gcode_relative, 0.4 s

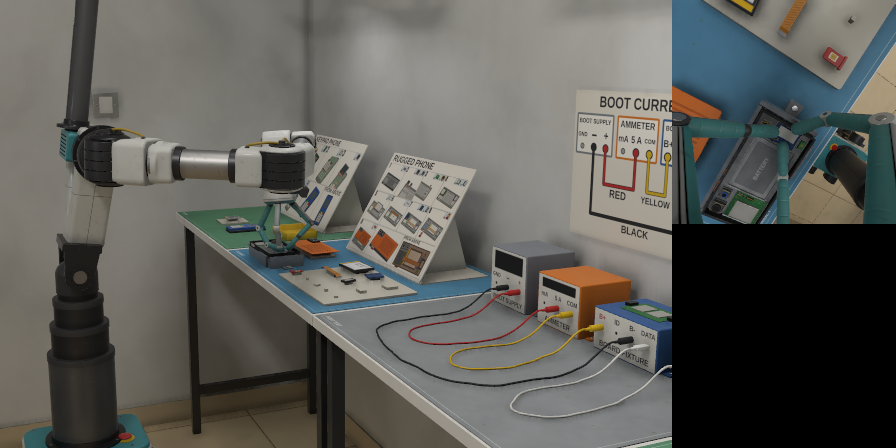R 504 -115 18, 0 -15 -99, -100 -1 0, 18, tips 0 -14 166, 16 8 168, -14 6 168. Base. Camera -232 -2102 518, 40 90 -19, 91 -41 0

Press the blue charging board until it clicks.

G91 G1 X0.4 Y0.3 Z7.8 A0.0 B0.0 C0.0 S18.2
M100 (thumb) 0.0 -1.9 1.1
M100 (index) -2.2 0.0 0.0
M100 (middle) 0.1 1.0 0.1
